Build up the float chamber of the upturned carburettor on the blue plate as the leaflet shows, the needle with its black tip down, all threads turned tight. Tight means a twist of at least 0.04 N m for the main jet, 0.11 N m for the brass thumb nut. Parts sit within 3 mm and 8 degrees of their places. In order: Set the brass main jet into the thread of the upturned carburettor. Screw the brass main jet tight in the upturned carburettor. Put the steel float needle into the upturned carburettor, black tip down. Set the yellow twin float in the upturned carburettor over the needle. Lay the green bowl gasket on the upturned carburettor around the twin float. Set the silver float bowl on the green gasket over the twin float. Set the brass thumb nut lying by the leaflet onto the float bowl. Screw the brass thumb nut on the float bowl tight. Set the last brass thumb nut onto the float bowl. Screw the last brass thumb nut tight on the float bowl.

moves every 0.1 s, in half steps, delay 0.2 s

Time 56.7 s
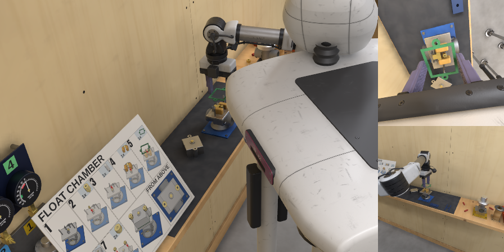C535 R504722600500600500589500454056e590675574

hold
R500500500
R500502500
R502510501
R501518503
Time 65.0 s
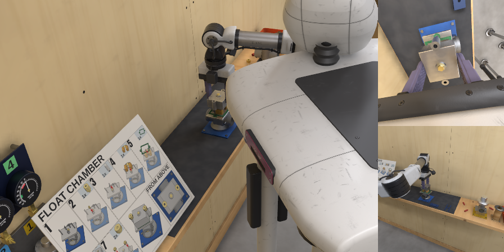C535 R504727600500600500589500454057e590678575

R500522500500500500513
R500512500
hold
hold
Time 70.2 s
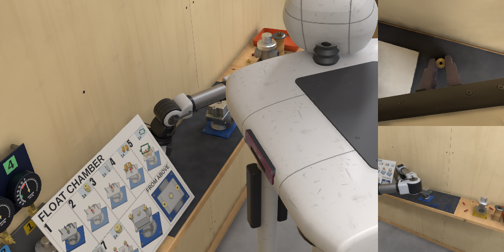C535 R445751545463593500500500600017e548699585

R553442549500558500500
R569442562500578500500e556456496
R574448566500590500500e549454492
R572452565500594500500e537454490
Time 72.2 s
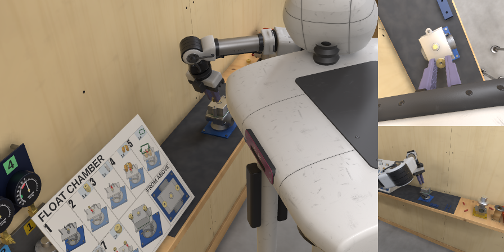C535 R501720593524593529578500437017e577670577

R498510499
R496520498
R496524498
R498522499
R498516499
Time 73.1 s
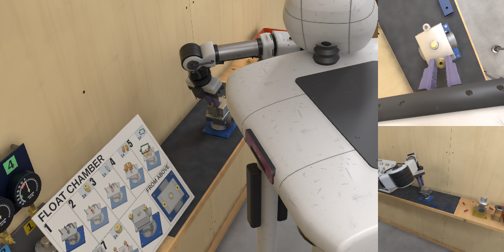C535 R500725592524593529578500437017e576672578

hold
R500500500500522500500
R500500500500544500500
R500500500500556500500
R500500500502556501500
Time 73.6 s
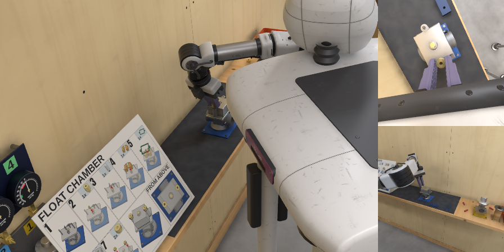C535 R500725592528593525568500426017e574671578

R501500498502556501500e479502505
R500500500500552500510
R500500500500534500507
hold
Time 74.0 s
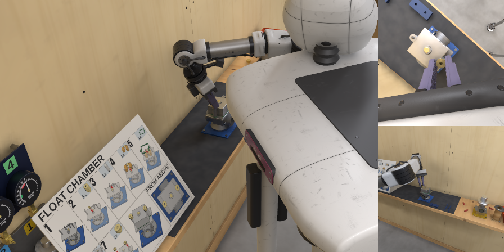C535 R500725592535593512534499406017e570671579

R500500500
R500500500500492500500
R500500500496454507500
R498502499492414516500e559498486
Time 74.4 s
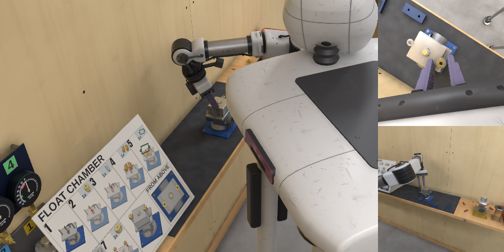C535 R500725592535593512533500406024e569671579

R498502499485392519500e573504482
R498502499482386517500
R497504501479386514500
R499504502477386508500
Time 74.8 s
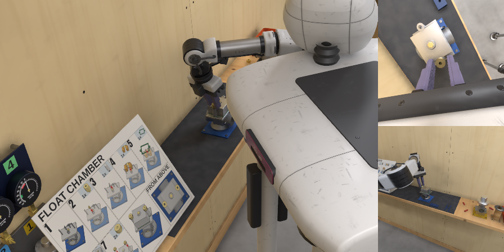C535 R500726591514597519583499445024e582674577

R500502500476386503500e530548503
R500500500476386499500e516518499
R500502500480386496500
R500502500485386494500e494486499
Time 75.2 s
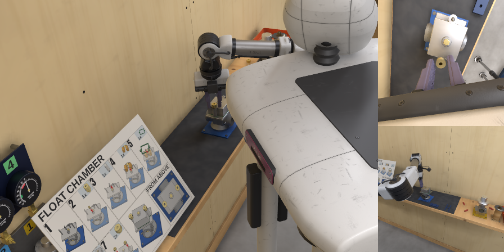C535 R500726592499600506595500531024e589682577

R500502500491384495500
R500500500496392498476
R498500499498430499500e498510504
R500502500500472500500
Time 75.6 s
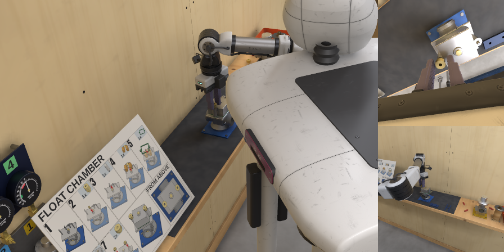C535 R500726592500600500553500585024e587683577

hold
hold
hold
R500500500501550498500
R500500500501598498500
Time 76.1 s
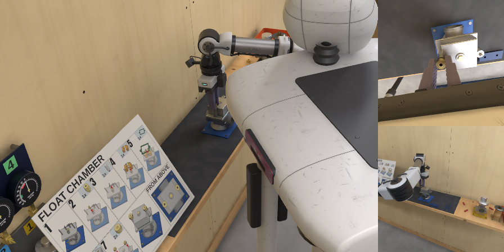C535 R500726592500600500542500591017e587683577

R500500500501624498500
R500500500500624500500
R500500500502626501500
R500498500502626501500
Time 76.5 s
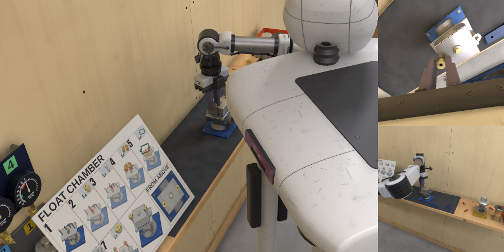C535 R500726592500600500589500546017e588677576

R500498500500626500500
R500498500500626500500e499492497
R500498500500626500500
R500498500500626500500e499504502
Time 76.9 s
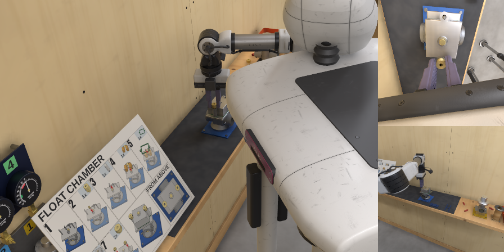C535 R500727592500600500592500461017e588671573

R500498500501626498500e498496499
R500498500500626500500e498508504
R500498500500626500500e500498500
R499498502500626500500e499504502
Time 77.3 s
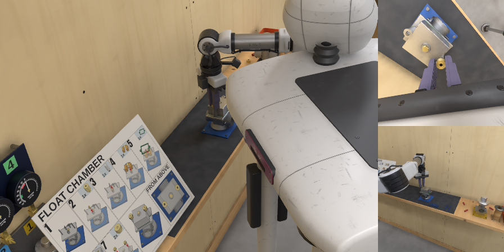C535 R500727592500600500528500404017e588671573

R499498502501626498500e497500501
R499498502501626498500e498496499
R499498502503626499500e500498500
R499498502502626501500
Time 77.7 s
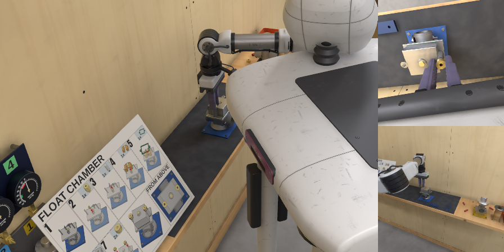C535 R500727591500600500444500417017e588672574

R499498502502626501500e500502500
R499498502500626500500e498496499
R499498502500626500500e498506504
R499498502501626498500e498496499
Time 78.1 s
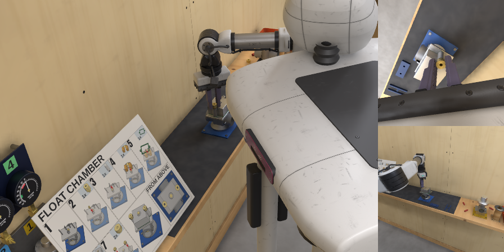C535 R500727591500600500400500491017e588671573

R499498502501626498500e498508504
R499498502501626498500e500500500
R499498502500626500500
R499498502502618501510
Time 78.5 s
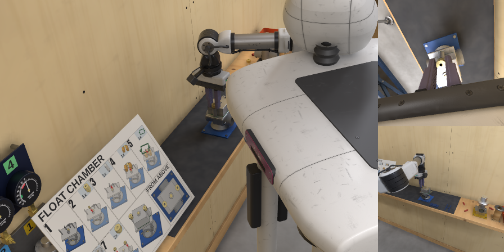C535 R500727591500600500438500578017e588672574

R499498502500578500507
R500498500501532498500
hold
R500500500500492500500
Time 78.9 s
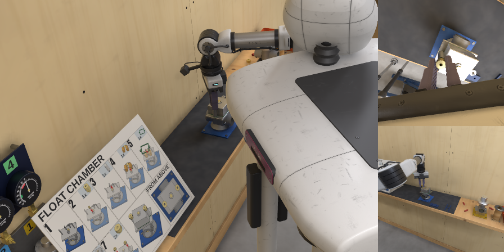C535 R500727592500600500489500599023e588666571

R500500500500450500500e503526511
R500500500500404500500
R500502500500376500500
R500500500500372500500
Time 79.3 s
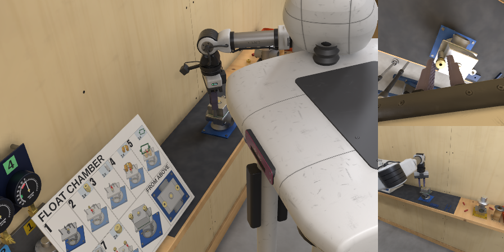C535 R500726592500600500468500595024e588670573

R502500501500372500500
R500500500498372499500
R500502500498372499500
R501500498500372500500
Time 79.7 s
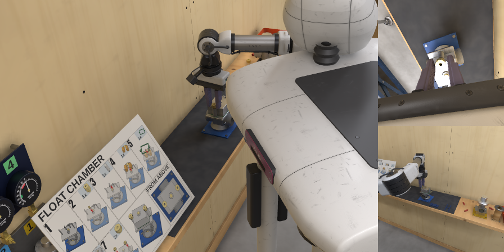C535 R500726592500600500406500535024e588678576

R501500498500372500500e501510503
R500500500499372502500
R500500500500372500500e500500500
R500502500500372500500e501494498
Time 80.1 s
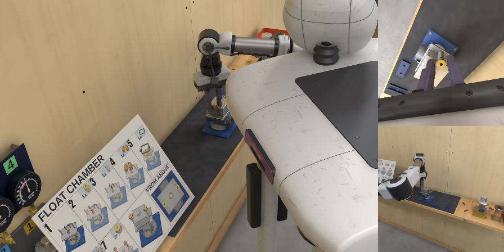C535 R500726592500600500414500448024e587682577

R500500500500372500500
R500498500499370502500e500502500
R499500502499370502500e501496498
R500500500500372500500
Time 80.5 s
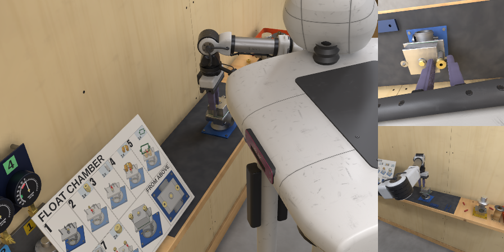C535 R500726591500600500487500401024e587682577

R500500500500372500500e498494499
R500500500500372500500
R502500501500372500500e497502501
R498500499498372499500e498494499
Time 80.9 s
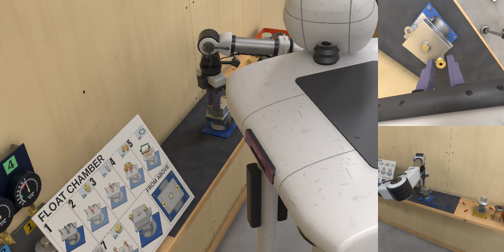C535 R500726592500600500570500429024e588681577

R500500500498372499500
R500500500500372500500e501496498
R500502500499372502500e501496498
R500500500500372500500
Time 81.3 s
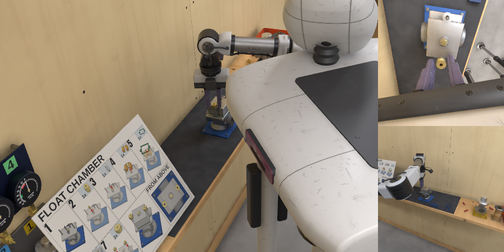C535 R500726592500600500599500510024e587682577

R500500500500372500500
R500500500500380500476
R500500500500422500500
R500500500500468500500
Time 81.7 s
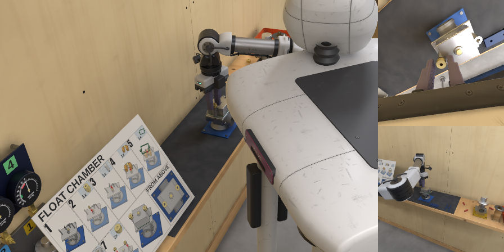C535 R500726592500600500554500584024e587685578

R500500500500494500500
hold
hold
hold
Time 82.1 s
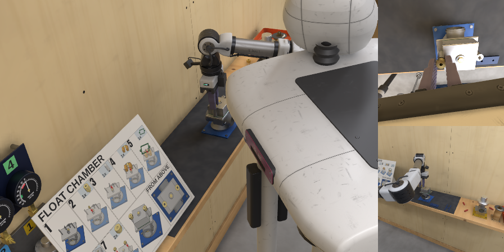C535 R500726592500600500532500595017e587686578

hold
R500500500500550500500
R500500500500600500500
R500500500500626500500
R500500500500628500500
R500500500500628500500
